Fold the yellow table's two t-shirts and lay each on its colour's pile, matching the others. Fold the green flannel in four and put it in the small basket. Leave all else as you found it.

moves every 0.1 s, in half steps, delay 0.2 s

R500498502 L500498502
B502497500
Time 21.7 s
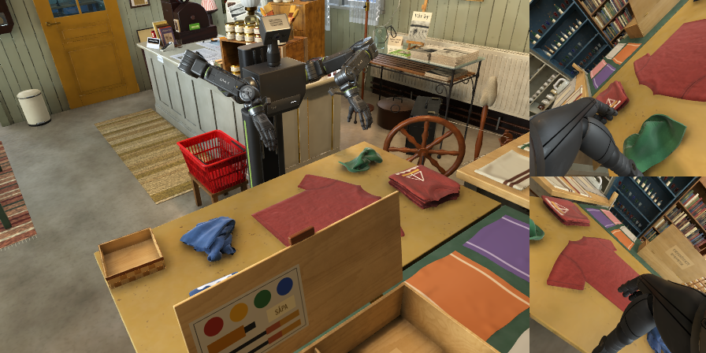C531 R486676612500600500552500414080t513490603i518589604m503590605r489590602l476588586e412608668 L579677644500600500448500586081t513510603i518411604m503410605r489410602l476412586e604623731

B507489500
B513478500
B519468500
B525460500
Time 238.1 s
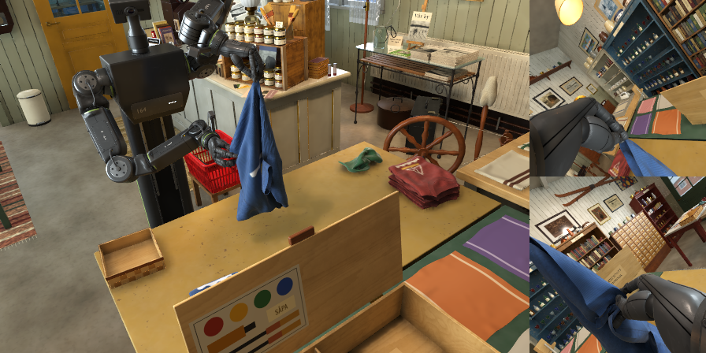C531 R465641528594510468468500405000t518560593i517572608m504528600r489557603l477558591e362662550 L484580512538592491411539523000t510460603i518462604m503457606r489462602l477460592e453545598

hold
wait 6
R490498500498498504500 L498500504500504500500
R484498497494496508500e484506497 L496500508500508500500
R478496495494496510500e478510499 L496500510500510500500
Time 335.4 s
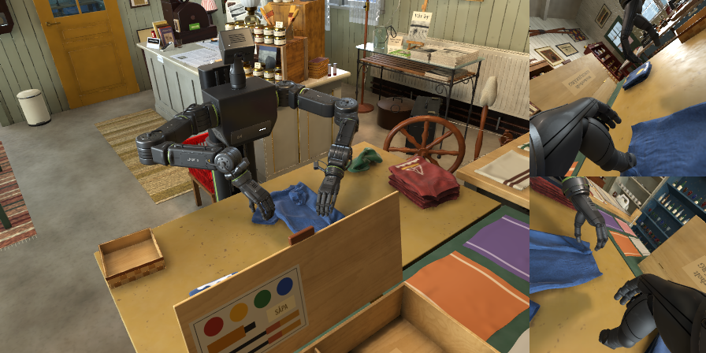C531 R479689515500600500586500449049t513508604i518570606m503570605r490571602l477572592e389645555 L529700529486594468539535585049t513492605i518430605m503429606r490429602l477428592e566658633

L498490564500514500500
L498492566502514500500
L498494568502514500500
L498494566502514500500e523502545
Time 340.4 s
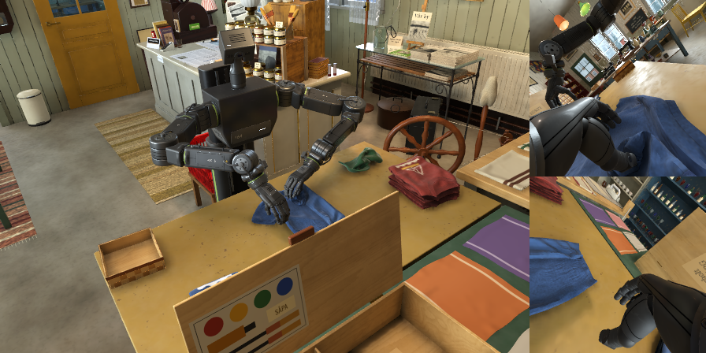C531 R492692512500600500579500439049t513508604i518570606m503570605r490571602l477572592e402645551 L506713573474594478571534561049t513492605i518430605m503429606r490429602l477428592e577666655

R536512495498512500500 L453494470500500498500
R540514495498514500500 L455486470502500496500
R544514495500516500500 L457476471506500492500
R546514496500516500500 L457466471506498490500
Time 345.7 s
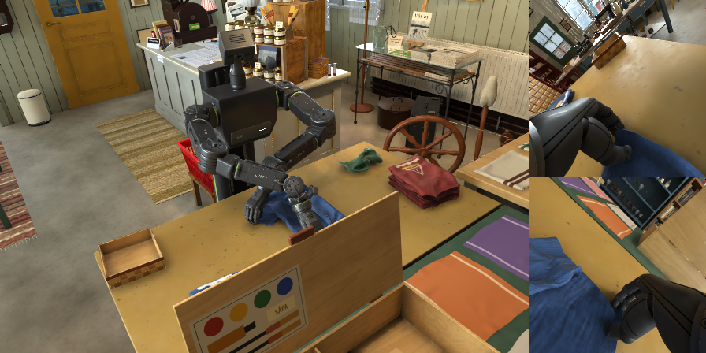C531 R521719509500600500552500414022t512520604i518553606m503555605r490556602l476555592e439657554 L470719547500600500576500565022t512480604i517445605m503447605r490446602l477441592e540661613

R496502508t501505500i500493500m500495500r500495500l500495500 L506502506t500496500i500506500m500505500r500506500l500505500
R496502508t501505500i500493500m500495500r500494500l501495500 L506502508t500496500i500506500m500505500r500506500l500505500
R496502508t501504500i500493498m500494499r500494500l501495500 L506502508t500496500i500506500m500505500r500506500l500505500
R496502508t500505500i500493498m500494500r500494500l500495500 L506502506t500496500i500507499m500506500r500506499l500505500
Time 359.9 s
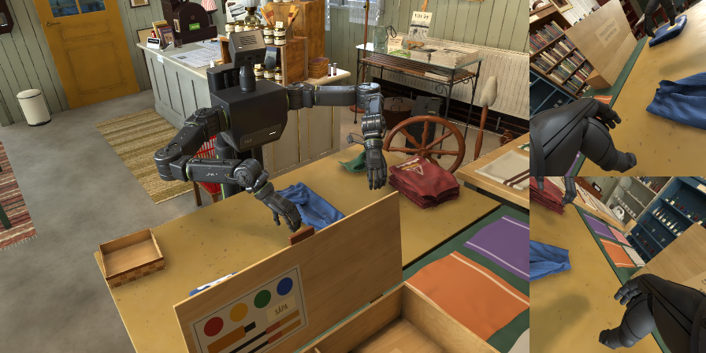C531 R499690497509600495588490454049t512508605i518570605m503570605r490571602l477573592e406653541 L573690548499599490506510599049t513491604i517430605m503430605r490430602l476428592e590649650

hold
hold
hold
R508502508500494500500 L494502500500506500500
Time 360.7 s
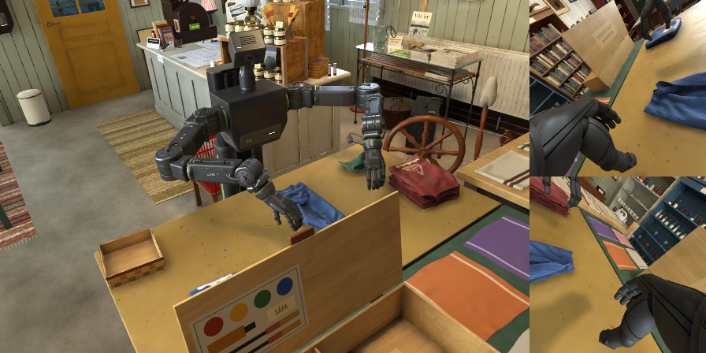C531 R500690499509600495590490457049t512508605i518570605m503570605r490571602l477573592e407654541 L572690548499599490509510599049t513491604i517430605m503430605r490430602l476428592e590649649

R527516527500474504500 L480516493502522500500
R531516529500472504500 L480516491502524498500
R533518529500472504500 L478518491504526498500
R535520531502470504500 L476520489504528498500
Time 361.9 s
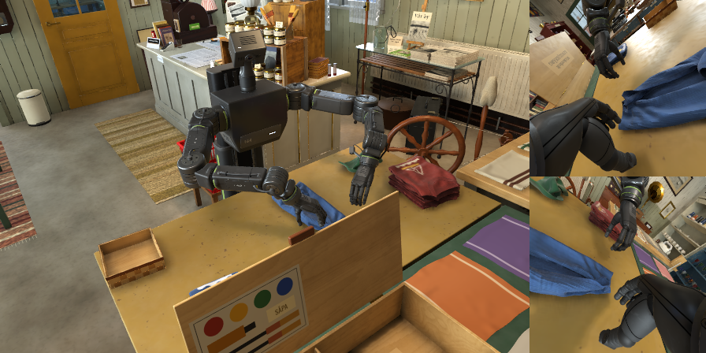C531 R518701514503600499599497510049t512508605i518570605m503570605r490571602l477573592e425660539 L561701542499600497556503582049t513491604i517430605m503430605r490430602l476428592e585657636

R525514525500478502500e540504503 L482514493502520498500
R523512523500480502500 L482514495502520498500
R521510521500482502500 L484512495502518498500
R514508514500488502500 L488508498502512500500
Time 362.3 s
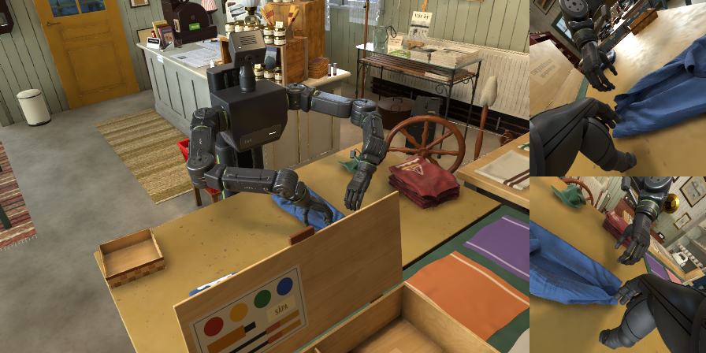C531 R523704518501600500597499525049t512508605i518570605m503570605r490571602l477573592e432661540 L558704540500600499567501574049t513491604i517430605m503430605r490430602l476428592e582659631

hold
R500500504500498500500
hold
hold
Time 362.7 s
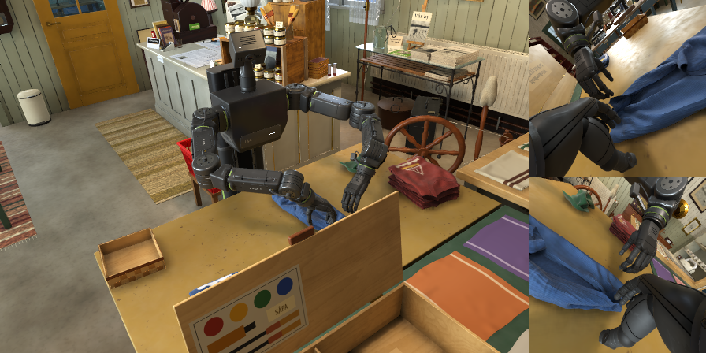C531 R526706520500600500595500531049t512508605i518570605m503570605r490571602l477573592e436662540 L556706540500600500572500569049t513491604i517430605m503430605r490430602l476428592e580660628

hold
hold
R500498502
L500498502
hold
R500498500
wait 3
R504498506t500505500i500495500m500495500r500495500l500495500 L498502496t500497500i500501500r500502500l500503500
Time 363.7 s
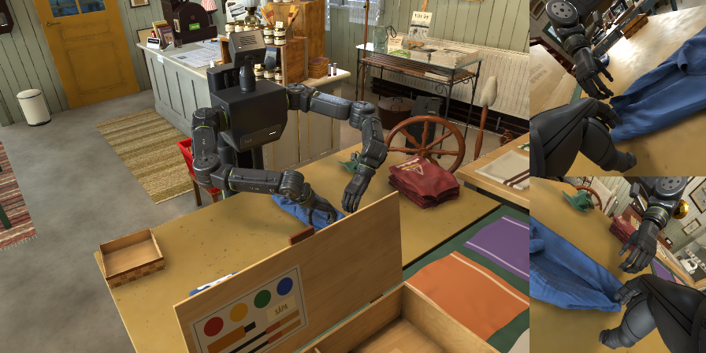C531 R526706520500600500595500531049t512508605i518570605m503570605r490571602l477573592e437662540 L556706540500600500572500569049t513491604i517430605m503430605r490430602l476428592e580660628

R508500508 L498504488t500488499i500506500m500503500
R512500510t500505500i500495500m500495500r500495500l500496500 L497508482t500497500i500502500m500501500
R512502508t501505500m500499500l500498500 L497510480t500489499i500507500m500504500e483498477
R512504510t501517497i500492499m500496499 L495512482t500505500i500499500m500501500e483500477
R512504510t500502500i500498500m500499500l500499500 L497512482
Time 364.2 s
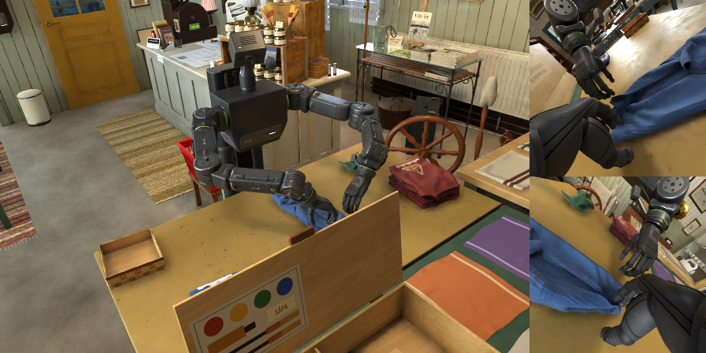C531 R527706520500600500595500532040t512513605i518566605m503566605r490566602l477568592e438662540 L556707538500600500572500569039t513484604i517434605m503432605r490431602l477431592e578661626

R512506508t500496500i500501500 L497516484
R508508506 L496518488
R506510504i500502500 L496522492
R502512504 L496522494
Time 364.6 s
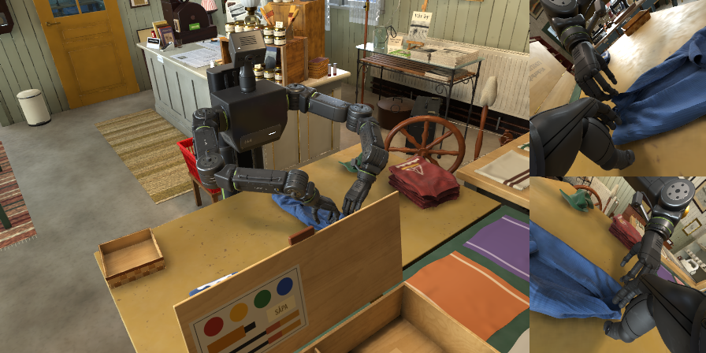C531 R530707522500600500595500532032t513519604i518562605m503564605r490565602l477567592e440663541 L556709534500600500572500569043t513488604i517433605m503433605r490431602l477431592e576661622

R502514504 L496524496
R500516504 L496524496
R500518502 L498524498
R500518502 L500522500
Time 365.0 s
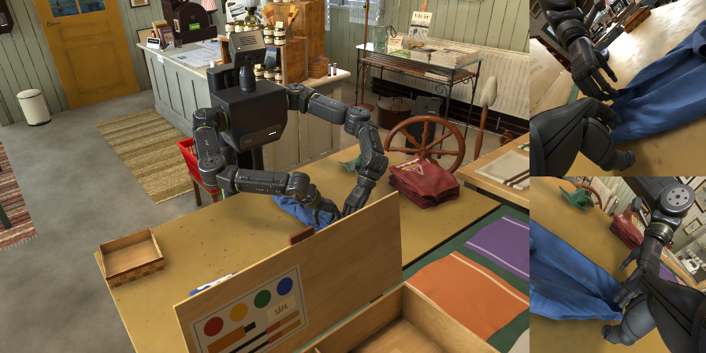C531 R531709522500600500595500532036t513515604i518564605m503564605r490565602l477567592e441664541 L555713533500600500572500569044t513489604i517433605m503433605r490431602l477431592e574663621

R500516502 L498522502
R500514502 L498518502
R498510502 L498512502
Lm500499501
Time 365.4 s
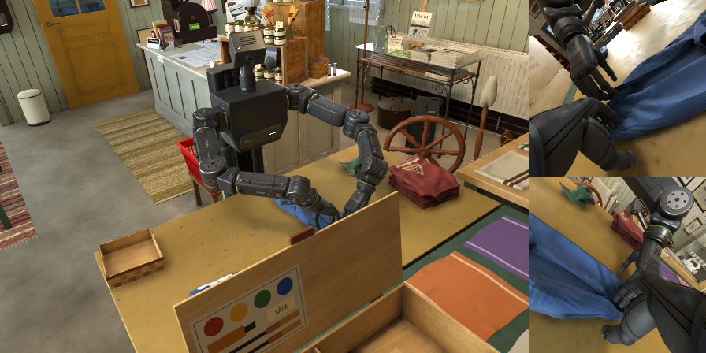C531 R531713522500600500595500532037t513515604i518564605m503564605r490565602l477567592e441666542 L555718532500600500572500569044t513489604i517433605m503433605r490431602l477431592e573666620

hold
hold
Rt500502500i500497500m500497500r500497500l500498500 Lt500497500i500502500m500502500r500503500l500504500
Rt500505500i500495500m500495500r500495500l500496500 Lt500495500i500505500m500504500r500505500l500506500
Rm500495500r500495500l500496500 Lm500504500r500505500l500506500
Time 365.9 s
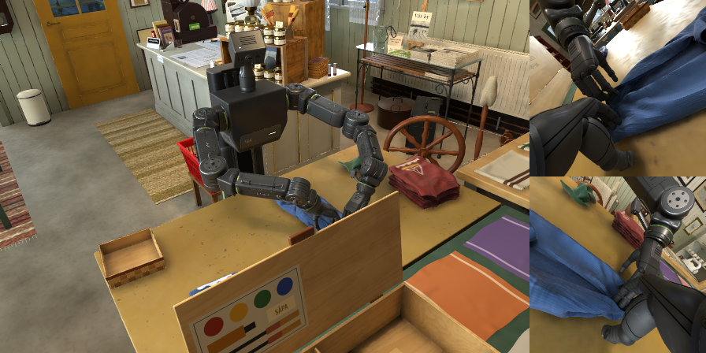C531 R531714522500600500595500532037t513515604i518564605m503564605r490565602l477567592e441667542 L555719532499600499572501569043t513489604i517433605m503433605r490431602l477431592e572666620

Rt500504500i500495500m500495500r500495500l500496500 Lt500496500i500505500m500504500r500505500l500506500
Rt500503500i500495500m500495500r500495500l500495500 Lt500496500i500505500m500504500r500505500l500506500
Rt500503500i500495500m500495500r500495500l500495500 Li500505500m500504500r500505500l500505500
Rt500503500i500495500m500495500r500495500l500495500 Lt500497500i500505500m500504501r500506500l500505500
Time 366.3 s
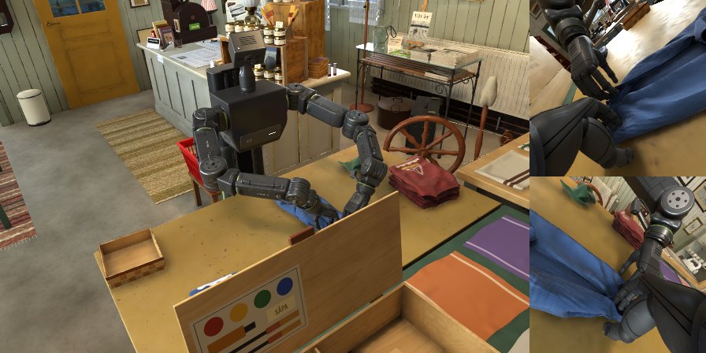C531 R531714522500600500595500532026t513519604i518559605m503558605r490559602l477562592e441667542 L555719531499600499572501569035t513484604i517437605m503437605r490437602l477438592e572667620

Rt500504500i500495500m500495500r500495500l500495500 Lt500497500i500505500m500504501r500506500l500505500
Rt500504500i500495500m500495500r500495500l500495500 Lt500496500i500505500m500504500r500506500l500505500
Rt499504500i500495500m500495500r500494500l500494500 Li500505500m500505500r500506500l500505500
Rt499504500i500495500m500495500r500494500l500494500 Lt499496500i500506500m500504500r500506500l500505500
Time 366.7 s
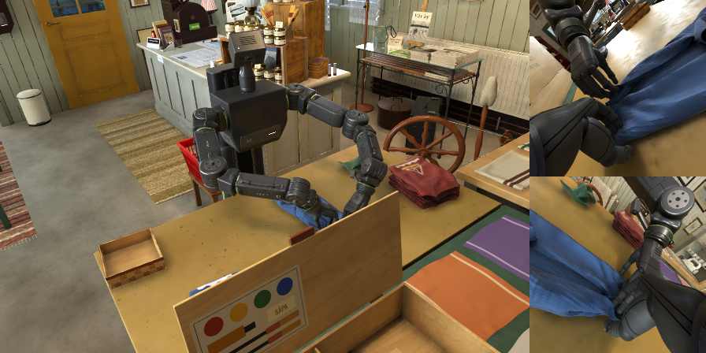C531 R531714522500600500595500532016t513523604i518552605m503552605r490553602l477556592e441667542 L555719531499600499572501569027t513481604i517441605m503441605r490444602l476445592e572666620

Rt500504500i500495500m500495500r500494500l500494500 Lt499496501i500506500m500504501r500506500l500505500
Rt500504500i500494500m500495500r500494500l501494500 Lt500496500i500506499m500504500r500506500l500505500
Rt500505500i500494499m500495500r500494500l501494500 Lt500495500i500506499m500504500r500506499l501505500
Rt500505500i500494498m500494500r500494499l500494500 Lt500494500i500506500m500505500r500506499l501505500
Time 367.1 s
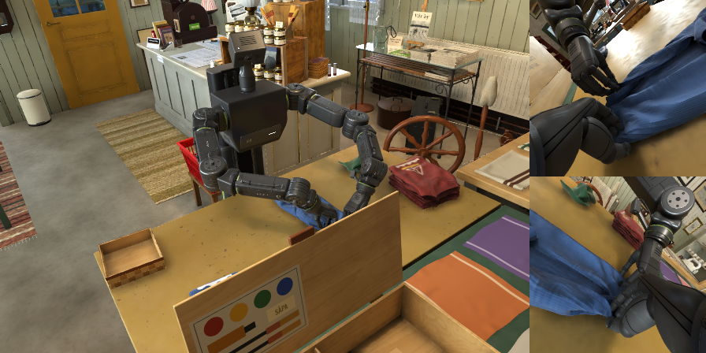C531 R531714522500600500595500532005t512528604i518546606m503546605r490545603l476548592e441667542 L555719531499600499572501569017t512476604i517446606m503447605r490452603l476451592e572666620

Rt500505500i500495499 Lt500495500r500506500l500505500
Rt500506500 Lt500494500i500505500m500504501r500505500l500505500
Rt500507500 Lt500494500i500507500m500504501l500503500
Rt501511497i499494498m500497499 Lt500493499i500507499m500505500
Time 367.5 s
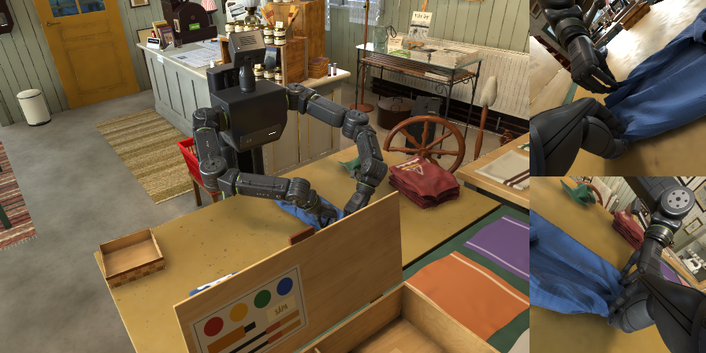C531 R531714522500600500595500532000t512531605i519542605m503540606r490538602l476541592e441667542 L555719531499600499572501569007t512471605i517451606m503452605r489459602l477457592e572666620

Rt504527488i497486494m501493496 Lt500493499i500507498m500505500
Rt507539476i496479488m502489493 Lt500492499i500503499m500506500
Rt508541472i495477486m501489493 Lt501489497i500506498m500502499
Lt503473488i499515494m501506496
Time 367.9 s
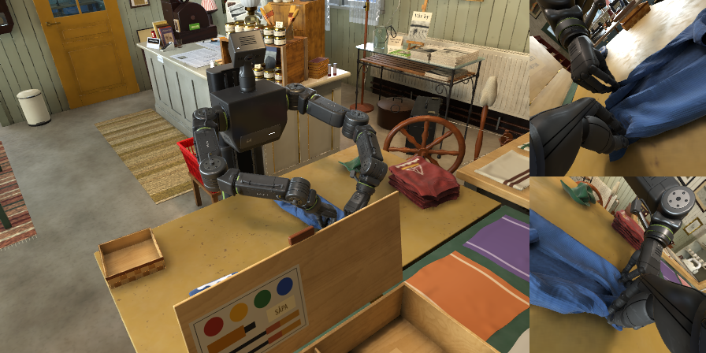C531 R531714522500600500595500532000t511534605i519540605m504537605r490538602l476540592e441667542 L555719531499600499572501569000t512468606i518456606m503457605r489462602l477460592e572666620

Rt508536474 Lt506461476i497523488m501510494
Lt508457471i499526486m501511494
Rt507531477
Rt506525481i496481488 Lt508460472
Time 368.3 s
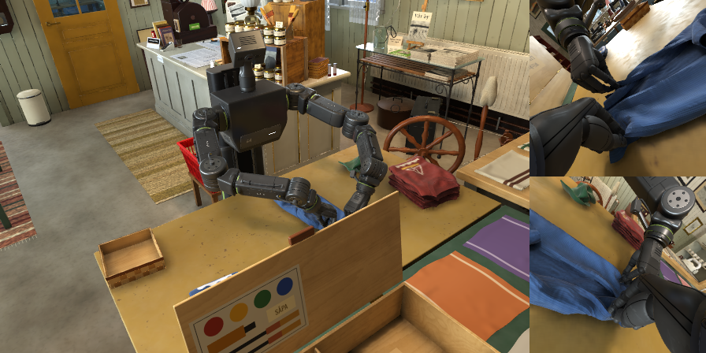C531 R531714522500600500595500532000t511542602i519541605m503538605r490538602l476540592e441667542 L555719532500600500572501569000t510465605i515455606m504460604r489462602l477460592e572666620

Rt506524482 Lt508462474i497526486
hold
Lt506468476
hold
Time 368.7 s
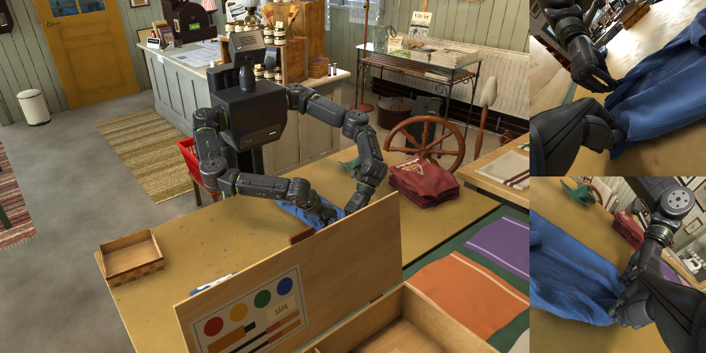C531 R531714522500600500595500532000t512549599i518536603m503538605r490538602l476540592e441667542 L555719532500600500572501569000t512457602i518459605m504461604r489462602l477460592e572666620

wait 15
R498498498 L500502504
R496496494 L500498504
R494496492 L500494504
R492494490 L500490504
R490494488 L502486504
R490494488 L502482504i497521488
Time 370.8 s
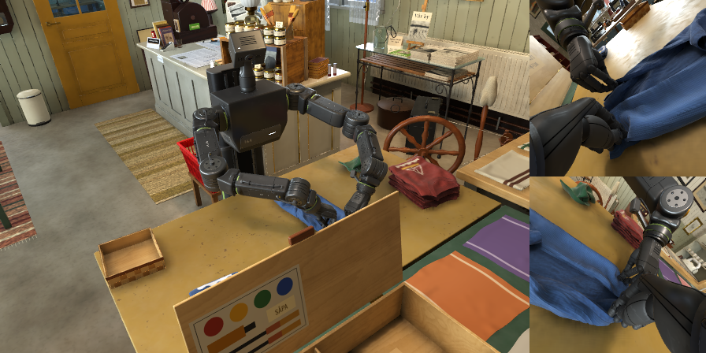C531 R530714521500600500595500531000t512549599i518536603m503538605r490538602l476540592e441667542 L555719532500600500572500569000t512456602i518460605m504461604r489462602l477460592e572666620

R490496488 L500482504
R492496488 L500484504
R492496490 L500486502
R494496492 L500488502
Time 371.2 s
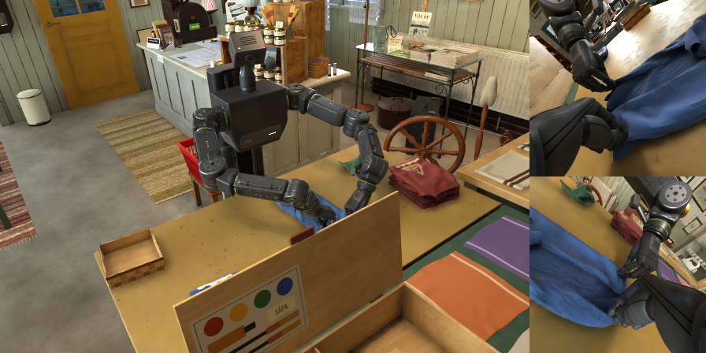C531 R529713519500600500595500532000t512549599i518536603m503538605r490538602l476540592e441666542 L555716532500600500572500569000t512456602i518459605m504461604r489462602l477460592e573665620

R494496496
Lt506469477
Lt502494497i499506497m500501499r500496500l500496500
Lt502494498
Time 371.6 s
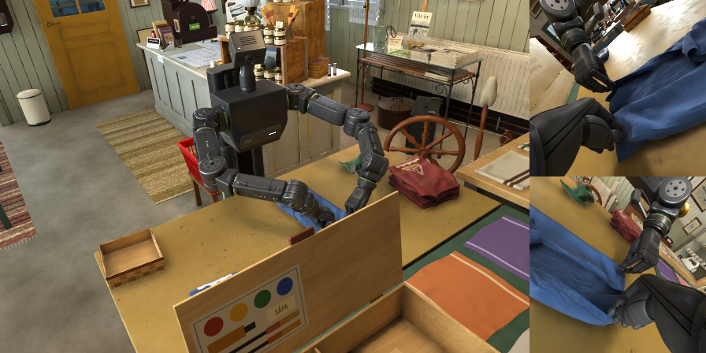C531 R528713517500600500595500531000t512549599i518536603m503538605r490538602l476540592e441666542 L555714532500600500572500569000t512456602i518459605m504461604r489462602l477460592e573664620

Lt502491496i498508497m500502499
Lt501490495i499508497
Lt500498498i500505499m499501500
Lt499508501i500499500m499498501
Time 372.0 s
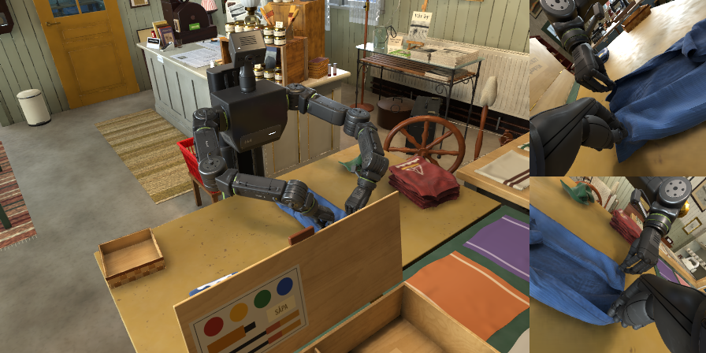C531 R528712516500600500595500531000t512549599i518536603m503538605r490538602l476540592e441666542 L556714532500600500572500569000t512456602i519458605m504460605r489458602l477457592e573664620

Lt498507501
Lt499505500i500499500m500498501
Lt499501500i500501500m500499501
Lt499501500
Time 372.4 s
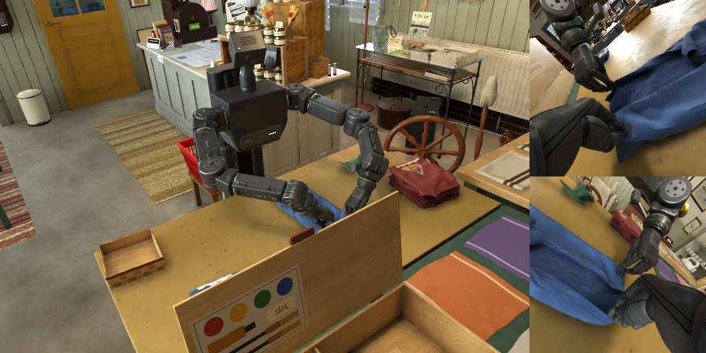C531 R528713516500600500595500531000t512549599i518536603m503538605r490538602l476540592e441666542 L556714532500600500572500569000t512459602i520457605m503460605r489458602l477456592e573664620

hold
hold
Lt498501500i500501500
hold
hold
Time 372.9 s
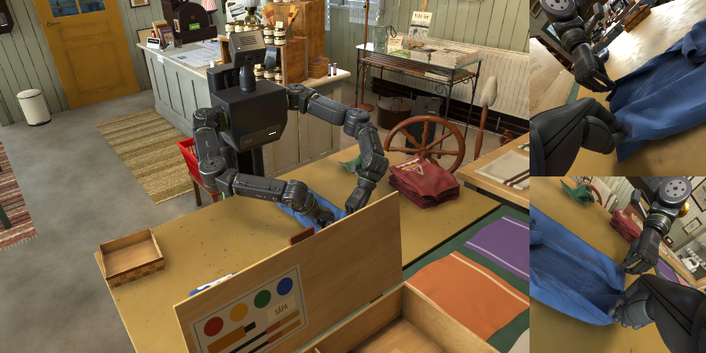C531 R528713516500600500595500532000t512549599i518536603m503538605r490538602l476540592e441666542 L555714532500600500572500569000t512460601i520458606m503460605r489458602l477456592e573664620

Lt498501499
hold
hold
Lt498501500i501499500m499498501
hold
hold
Lt498501500
hold
hold
Lt497501500
Li501497501
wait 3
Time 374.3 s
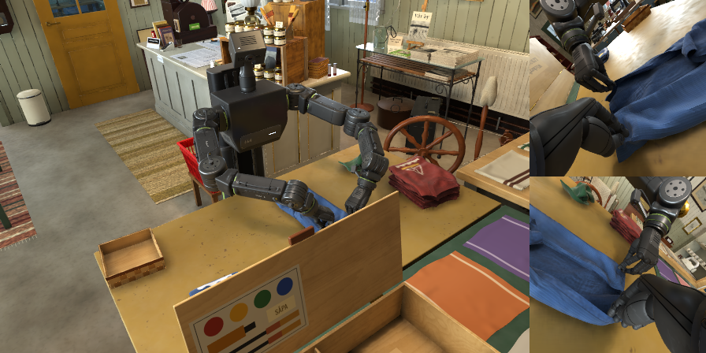C531 R528713516500600500595500532000t512549599i518536603m503538605r490538602l476540592e441666542 L556714532500600500572500569000t511461601i521459605m502460605r489458602l477456592e573664620

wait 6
Ri497482489 Li500499500
R500496504 L498494504i499500500
R500488506498500498500 L498484506498500498500
R498478510496500498500 L496474510496500496500i500499500m500499500
R498472512494500496500 L494468512494500496500
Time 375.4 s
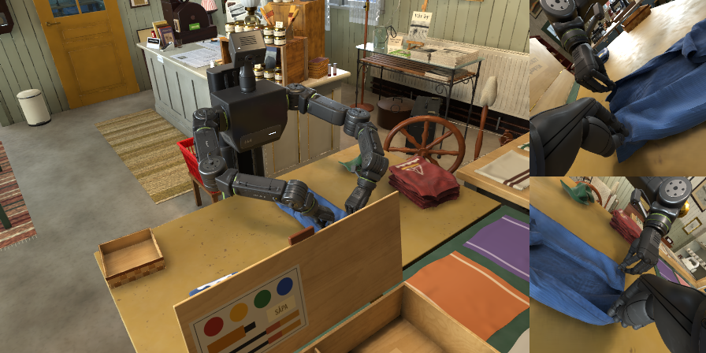C531 R528712517500600500595500532000t511549599i518537604m503538605r490538602l476540592e441666542 L555714532500600500572500569000t512461601i520458605m502460605r489458602l477456592e573664620

R497470516494500496500e486482496 L494466512492500496500e516482513
R497468516492500496500 L494464514492500496500e516480515
R495468518492500496500 L491464518492500496500e517480519
R493466520492500496500 L489462520492500496500e517480519
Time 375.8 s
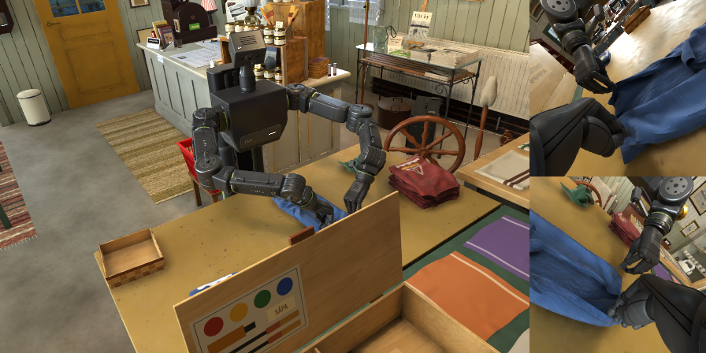C531 R528708518502600496595499531000t511549599i518537604m503538605r490538602l476540592e438664541 L555708534503600496572501569000t511461601i520459605m503460604r489458602l477456592e576662623

R493464524490500494500 L487462522490500496500
R491464528488500492500 L485462524488500494500i501498501
R489466530486500492500 L483462527486500492500
R487466532484500489500 L483464529484500489500t497502499
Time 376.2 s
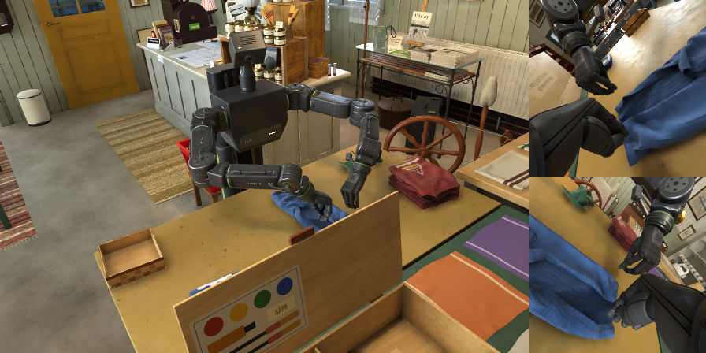C531 R527702522505599490595498532000t511549599i518537603m503538605r490538602l476540592e434661540 L553702536506599490572503569000t511461601i520459605m503460604r489458602l477456592e580658628

R485468532484500489500t501487506i500505501m500504500r500504500l501503500 L481466529484502491500m500499501
R485470534486498492500t500487507i501505501 L481470529486502492500
R485474532488498492500t501497503i500500498m500501498 L481472529486500492500
R485476530488500494500t500495503i501499499m500500499 L483476529488500492500
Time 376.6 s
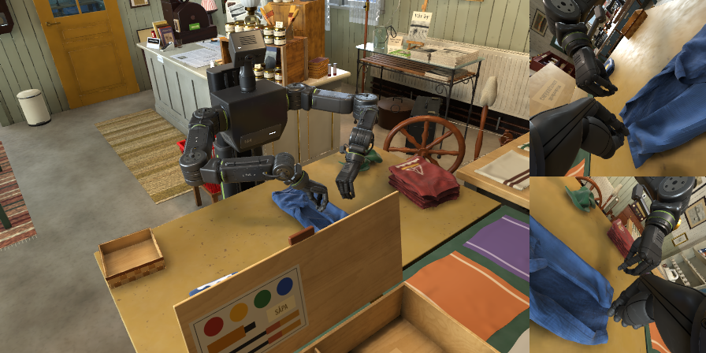C531 R526697526511598482595495532000t511548600i518537604m503539606r490539602l477541592e427658539 L551696541511598482572504569000t512461600i521457606m503460604r489458602l477456592e584654634

R485478530488500494500t499487504i501502500m500501500 L483480527488500494500i500501500
R485480530490500494500i501502501 L483482527490500494500t496501501
R487484526492500494500t498488503 L487484524492500496500
R491490516t498488503
